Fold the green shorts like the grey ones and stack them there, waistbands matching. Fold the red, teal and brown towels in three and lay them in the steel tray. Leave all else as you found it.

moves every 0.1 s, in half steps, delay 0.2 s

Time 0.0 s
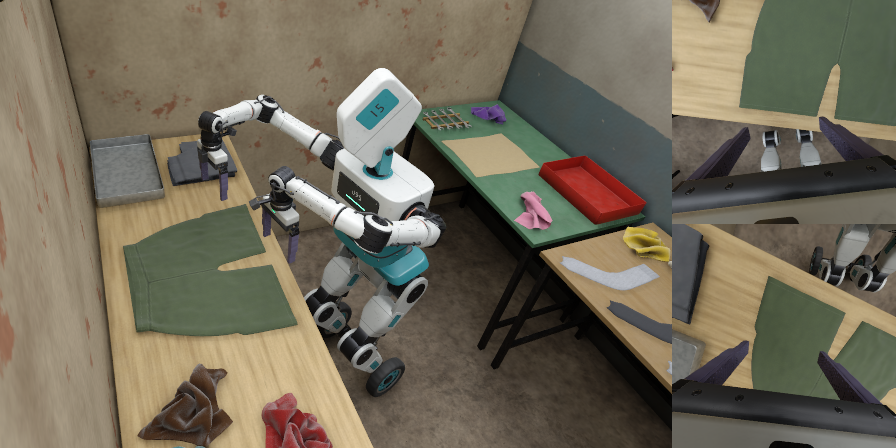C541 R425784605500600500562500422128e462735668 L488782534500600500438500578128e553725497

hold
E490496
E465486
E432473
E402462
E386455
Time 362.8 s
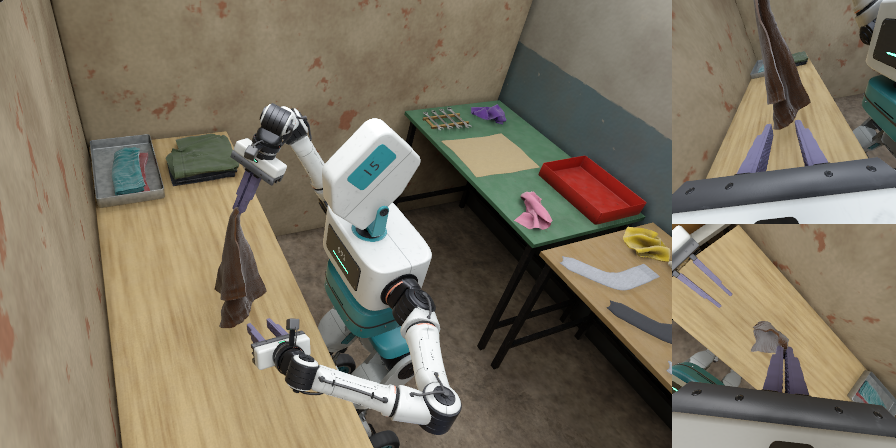C541 R463714496468594487417479551005e491691568 L483768447458547578589508544041e585746385

hold
hold
hold
hold
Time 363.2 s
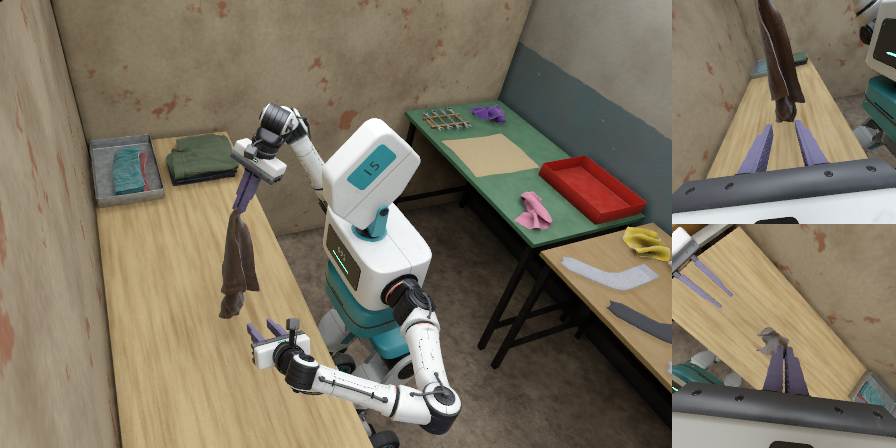C541 R463714496469594486416480551005e490691568 L483768448458547578590508544041e585746385

hold
hold
hold
hold
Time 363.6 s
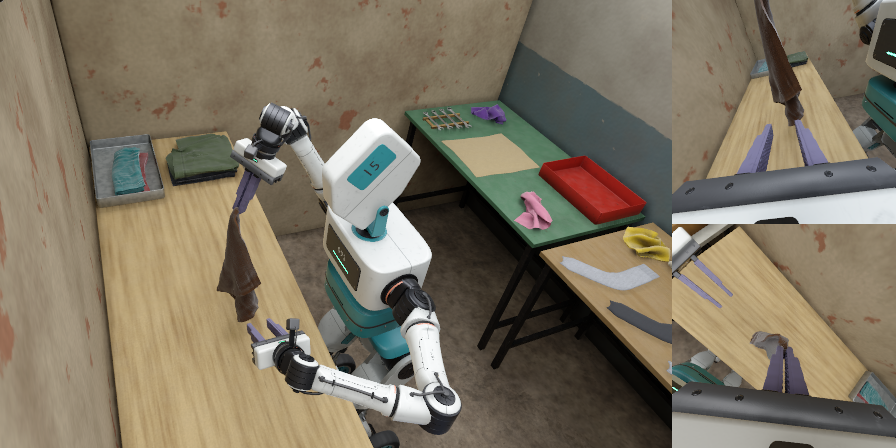C541 R463714496469594486416480551005e490691568 L483768447458547578590508544041e585746385

hold
hold
hold
hold
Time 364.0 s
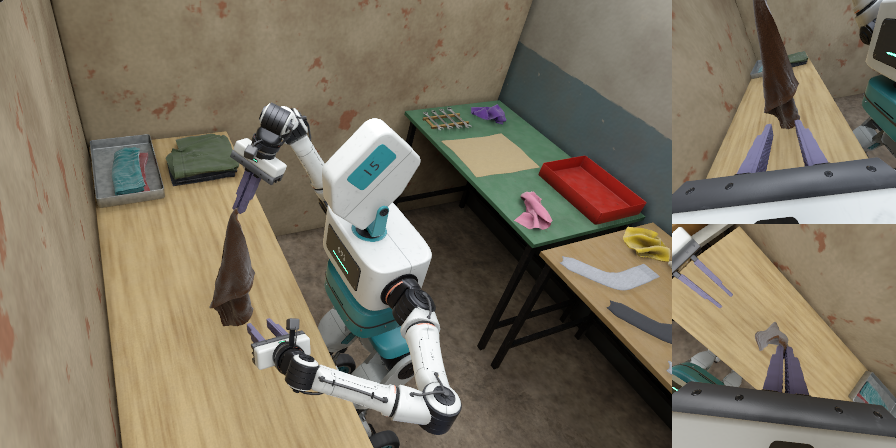C541 R463714496469594486416480551005e490691568 L483768447458547578589508544041e585746385

hold
hold
hold
hold
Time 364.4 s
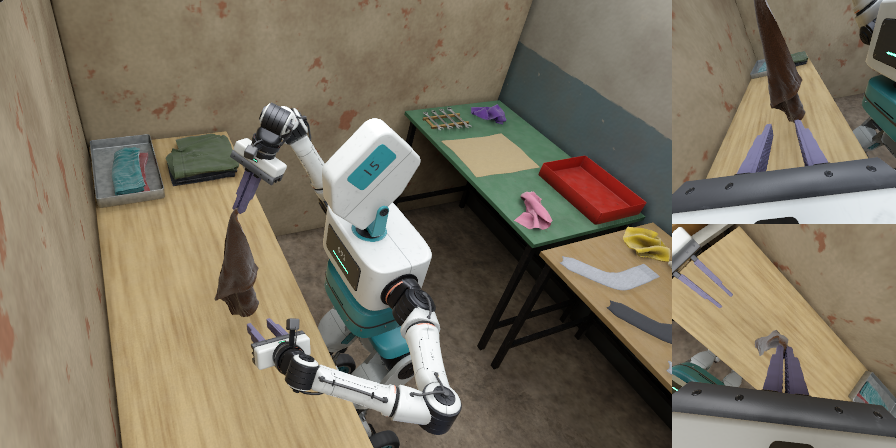C541 R463714496469594486416480551005e491691568 L483768447458547578589508544041e585746385

hold
hold
hold
hold
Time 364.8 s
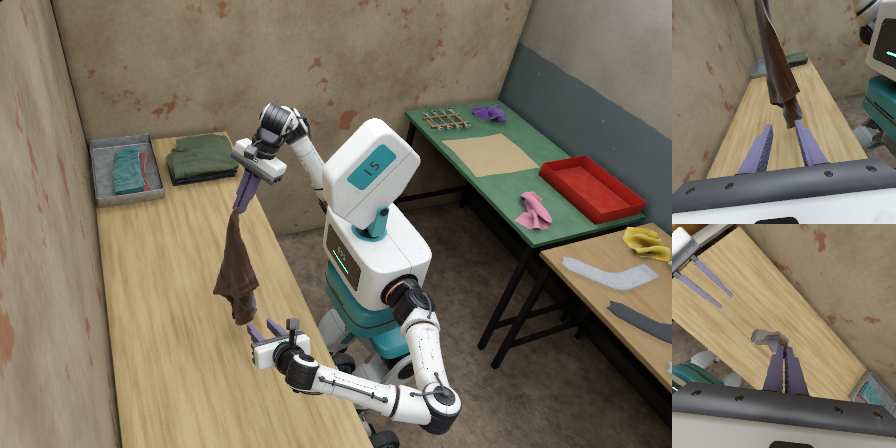C541 R463714496469594486416479551005e491691568 L483768447458547578589508544041e585746385

hold
hold
hold
hold
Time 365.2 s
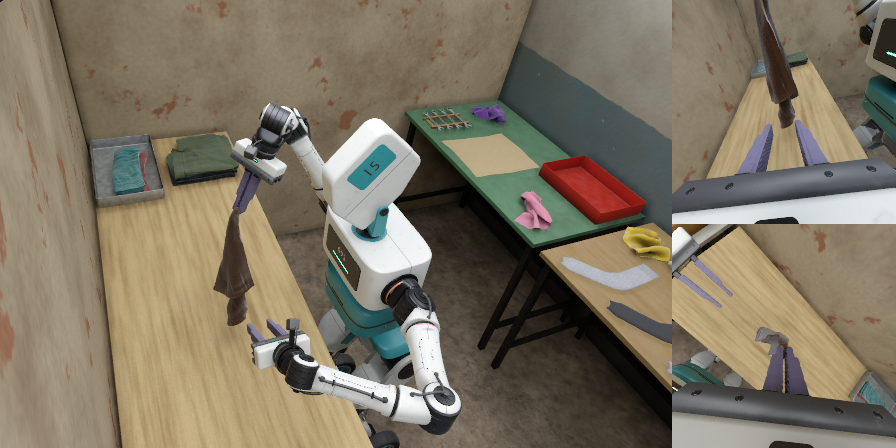C541 R463714496469594486416479551005e491691568 L483768447458547578589508544041e585746385

hold
hold
hold
hold
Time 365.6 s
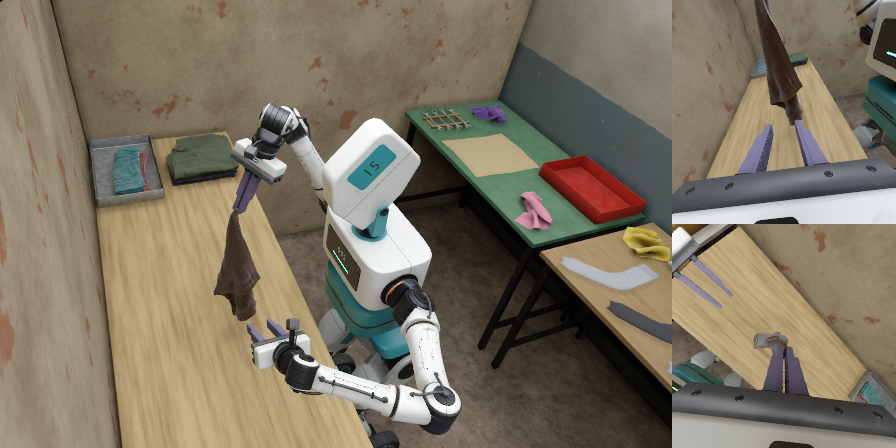C541 R463714496469594486416479551005e491691568 L483768447458547578589508544041e585746385

hold
hold
hold
hold
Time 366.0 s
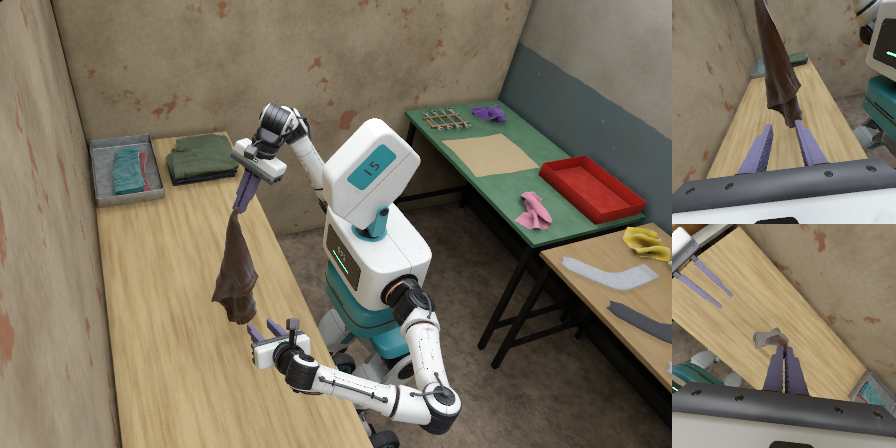C541 R463714496469594486416480551005e491691568 L483768447458547578589508544041e585746385

hold
hold
hold
hold
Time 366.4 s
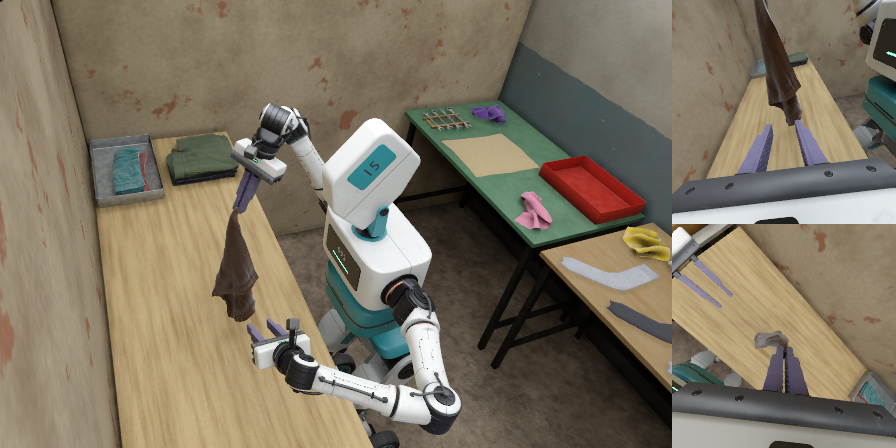C541 R463714496469594486416480551005e491691568 L483768447458547578589508544041e585746385

hold
hold
hold
hold
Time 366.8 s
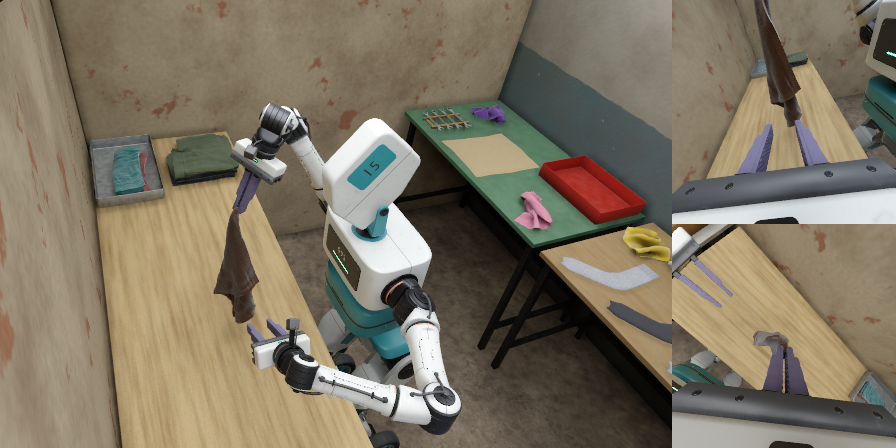C541 R463714496469594486416480551005e491691568 L483768447458547578589508544041e585746385

hold
hold
hold
hold
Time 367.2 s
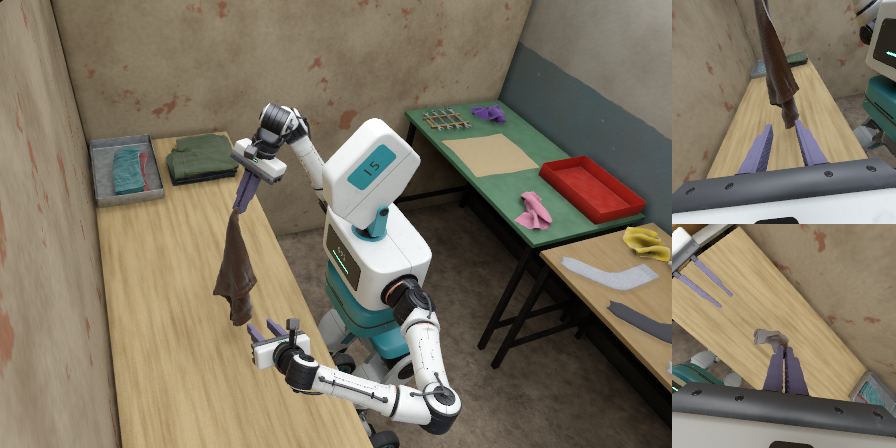C541 R463714496469594486416480551005e491691568 L483768447458547578589508544041e585746385

hold
hold
hold
hold
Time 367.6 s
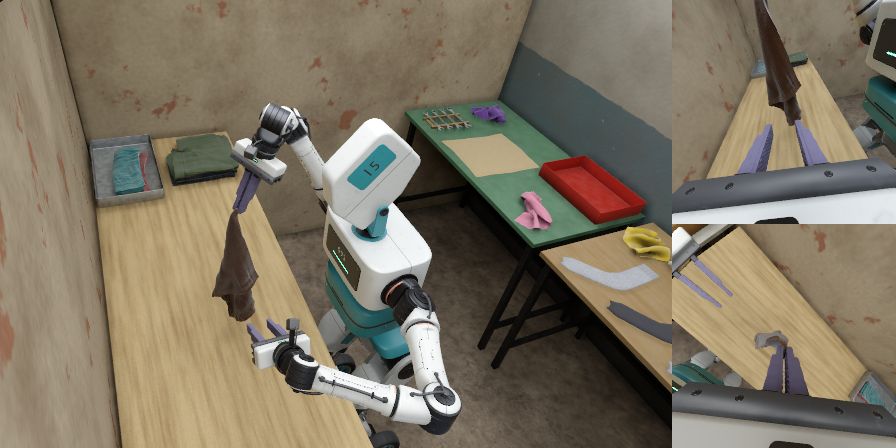C541 R463714496469594486416480551005e491691568 L483768447458547578589508544041e585746385

hold
hold
hold
hold
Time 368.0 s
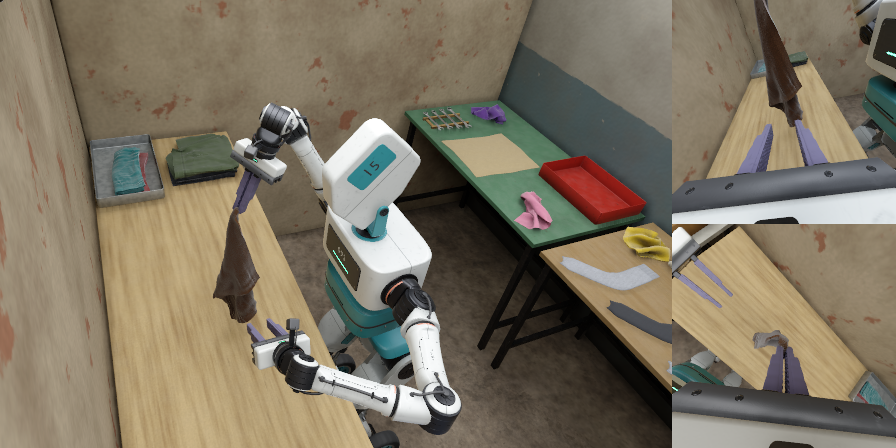C541 R463714496469594486416480551005e491691568 L483768447458547578589508544041e585746385

hold
hold
hold
hold
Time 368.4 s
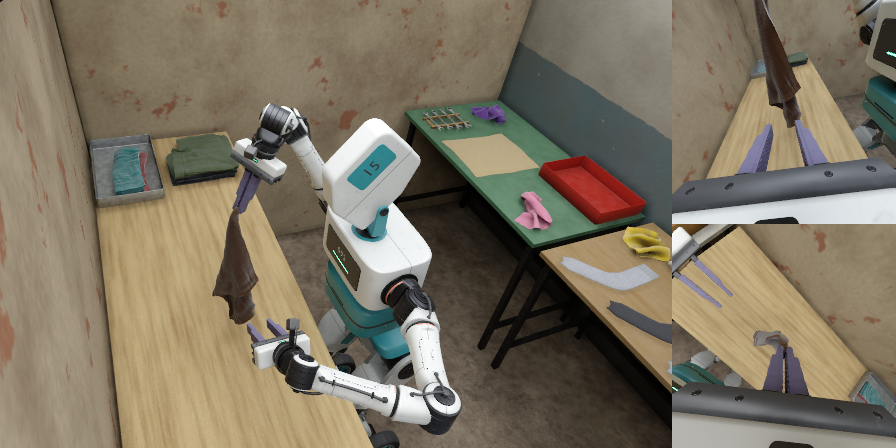C541 R463714496469594486416480551005e491691568 L483768447458547578589508544041e585746385

hold
hold
hold
hold
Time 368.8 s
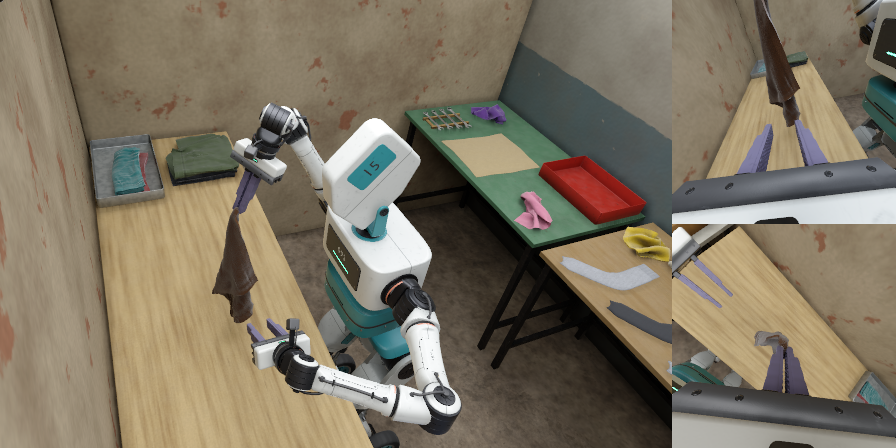C541 R463714496469594486416480551005e491691568 L483768447458547578589508544041e585746385

hold
hold
hold
hold
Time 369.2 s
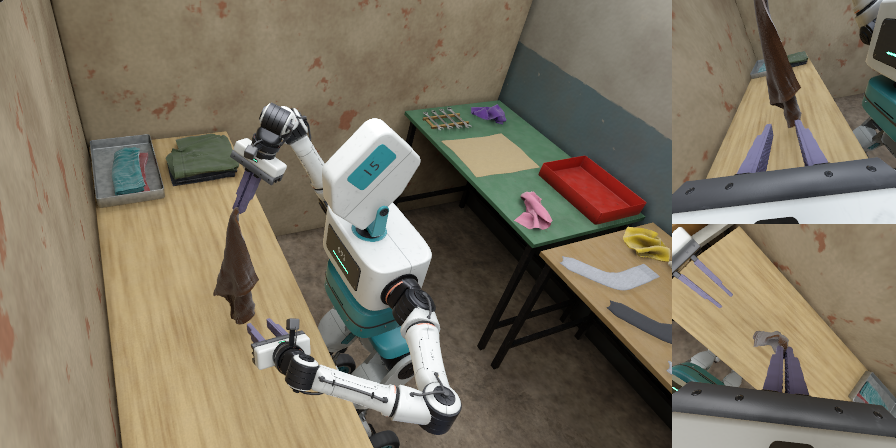C541 R463714496469594486416480551005e491691568 L483768447458547578589508544041e585746385

hold
hold
hold
hold
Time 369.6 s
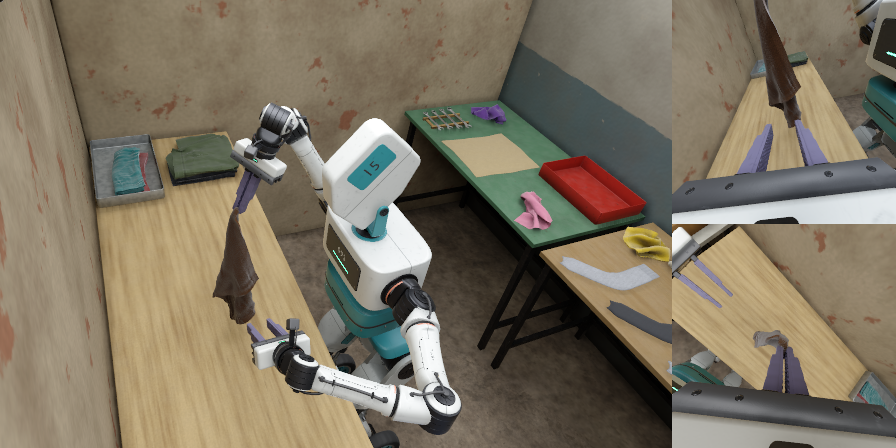C541 R463714496469594486416480551005e491691568 L483768447458547578589508544041e585746385

hold
hold
hold
hold
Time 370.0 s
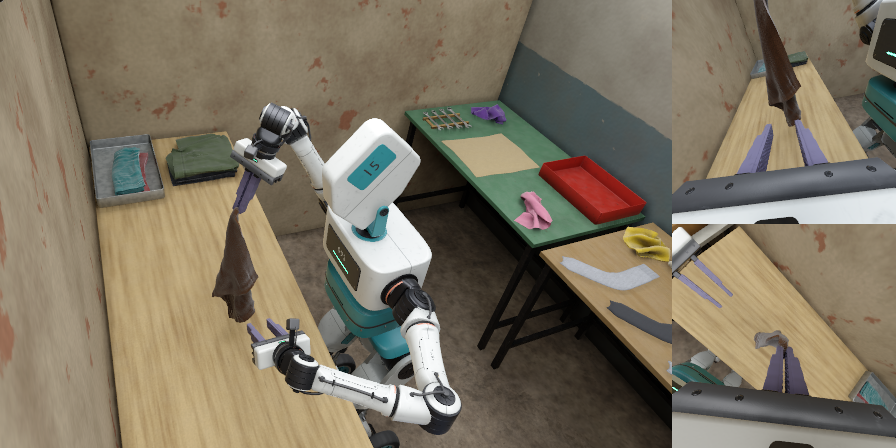C541 R463714496469594486416480551005e491691568 L483768447458547578589508544041e585746385

hold
hold
hold
hold
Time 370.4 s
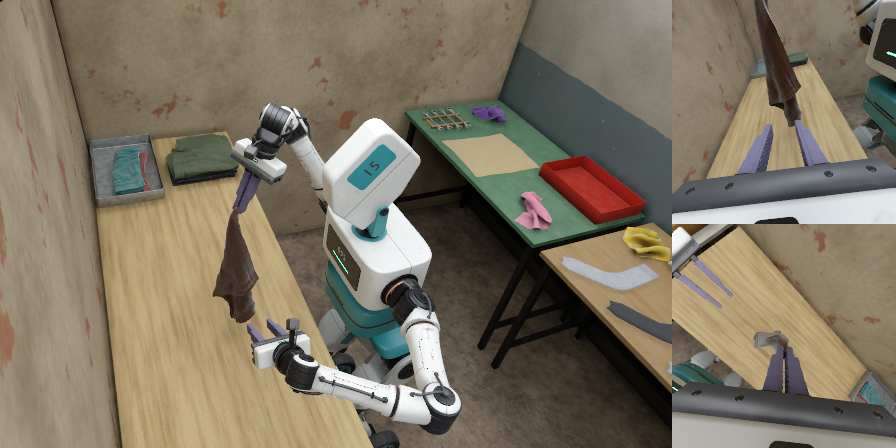C541 R463714496469594486416480551005e491691568 L483768447458547578589508544041e585746385

hold
hold
hold
hold
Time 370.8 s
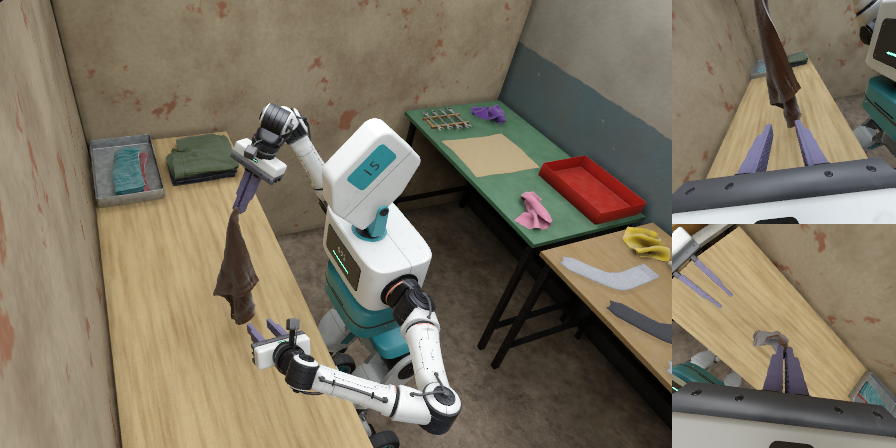C541 R463714496469594486416480551005e491691568 L483768447458547578589508544041e585746385

hold
hold
hold
hold
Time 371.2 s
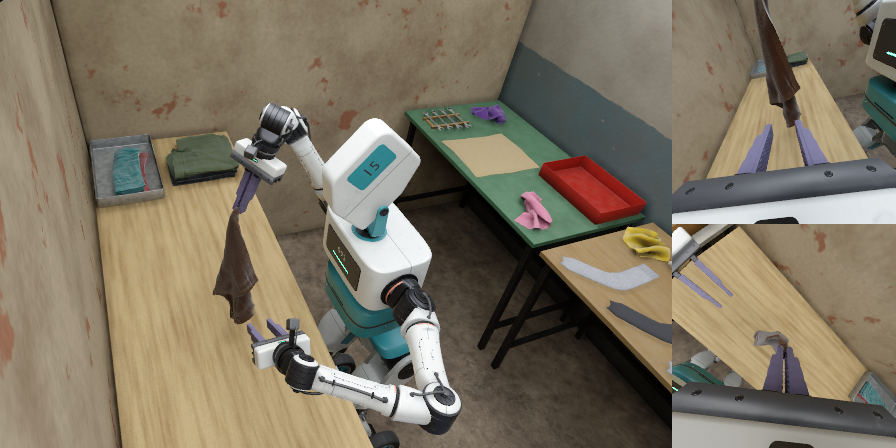C541 R463714496469594486416480551005e491691568 L483768447458547578589508544041e585746385

hold
hold
hold
hold
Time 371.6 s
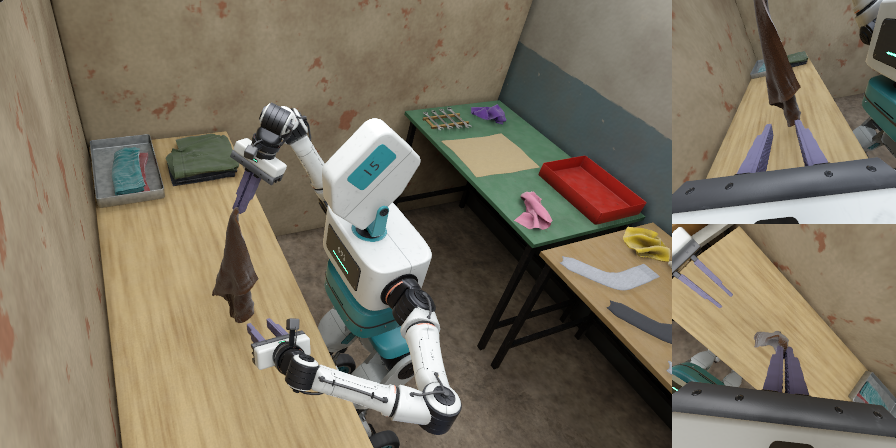C541 R463714496469594486416480551005e491691568 L483768447458547578589508544041e585746385

hold
hold
hold
hold
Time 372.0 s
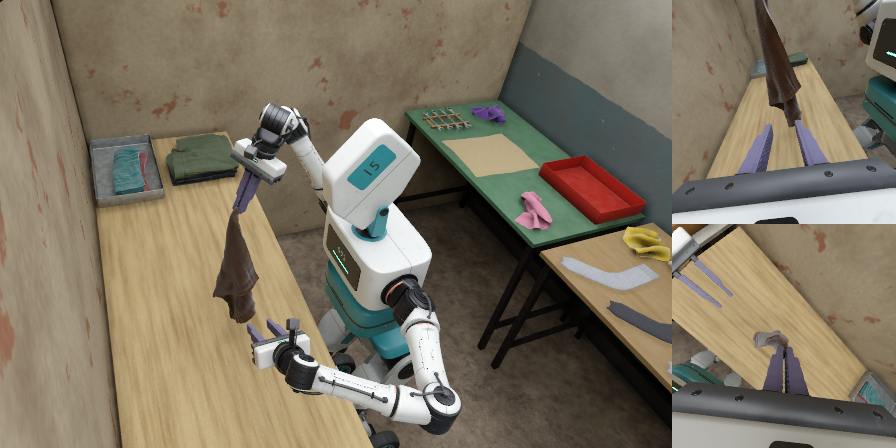C541 R463714496469594486416480551005e491691568 L483768447458547578589508544041e585746385

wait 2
R500498500500504500500
R500498500498508499500
R500500500494514498500
R502500501493518497500
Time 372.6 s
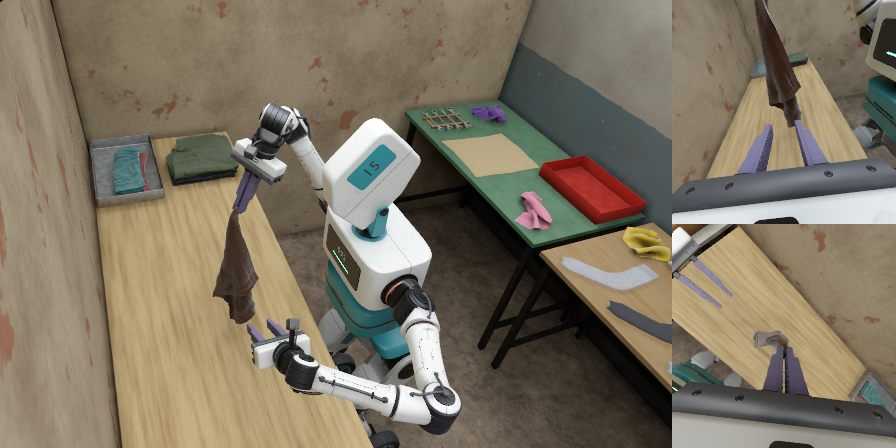C541 R463714496469594487417480552005e491691568 L483768447458547578589508544041e585746385

R502500501493524497500e512494503
R502500501491528496500
R503498499488532497500
R500500500489534495500
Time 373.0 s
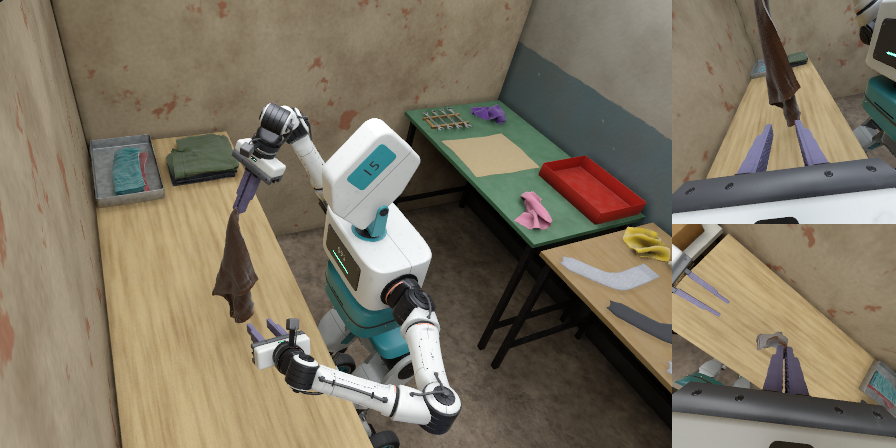C541 R464714496469594487425484564005e492691568 L483768448458547578590508544041e585746385

R502500501489534495500
R502500501489534495500
R501498503489536495500
R502500501487536494500
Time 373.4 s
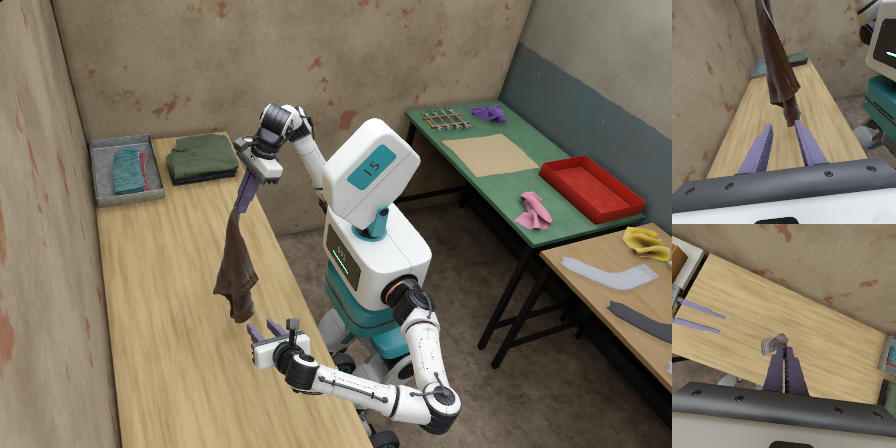C541 R464714496469594487443492582005e493690569 L483768447458547578589508544041e585746385

R504500500487534494500
R504500502489534495500
R502500501489534495500
R502502501489534495500
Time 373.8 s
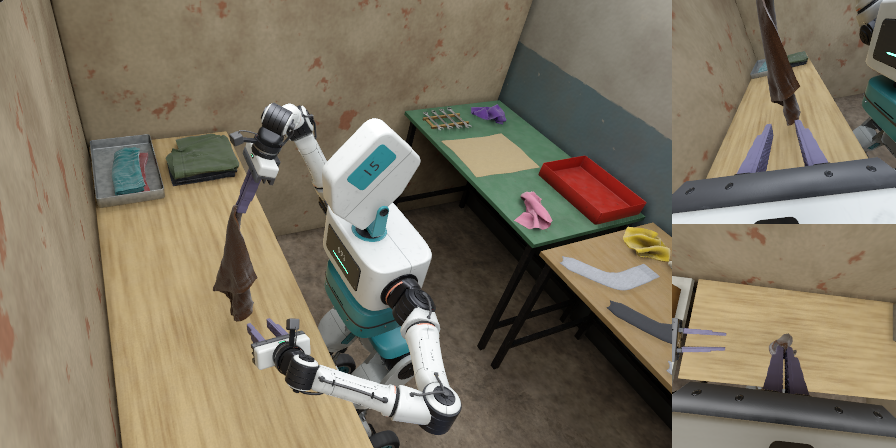C541 R464714497469594486467503594005e495689570 L483768447458547578589508544041e585746385

R502504501489536495500e515494506
R504506502489536495500
R504508502489534495500
R502510501487534494500
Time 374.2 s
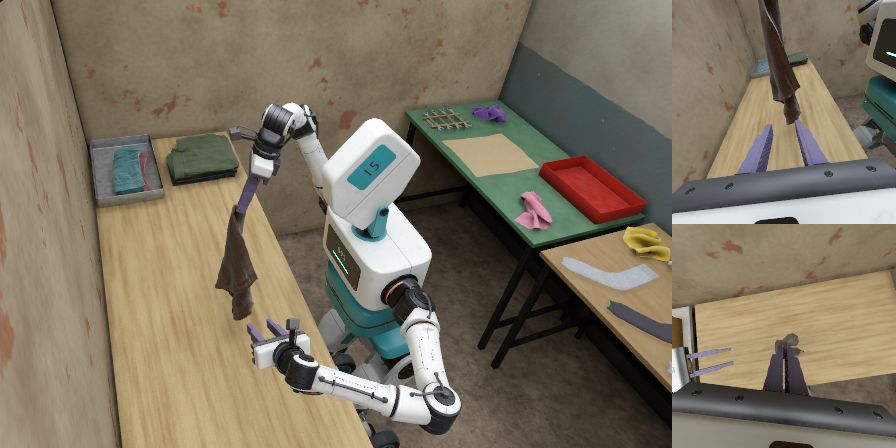C541 R465714497469594487493512599005e497688570 L483768447458547578590508544041e585746385

R502512501487536494500
R504512502489536495500
R504512502489534495500
R502514501489534495500
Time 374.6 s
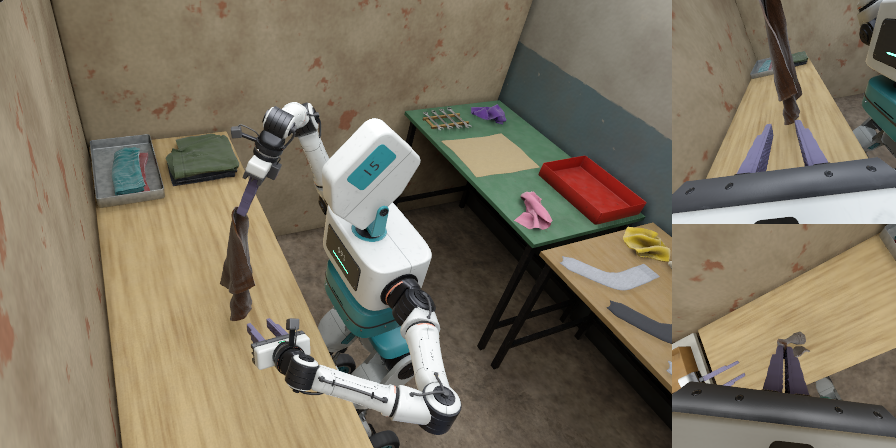C541 R466717497469594487521521596005e499687572 L483768448458547578590508544041e585746385

R501516503489534495500e498502510
R502516501489534495500e493504510
R502516501489534495500e496504509
R502516501489530495500e494504508
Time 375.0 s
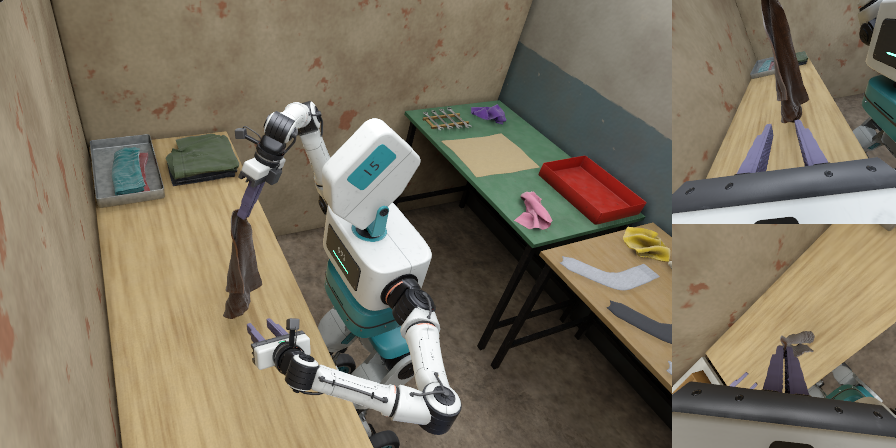C541 R466720497469594487546527585005e499687574 L483768447458547578590508544041e585746385

R502514501491526496500e488506508
R502514501493522497500e491504505
R502512501494518498500e498502506
R502510501496514498500
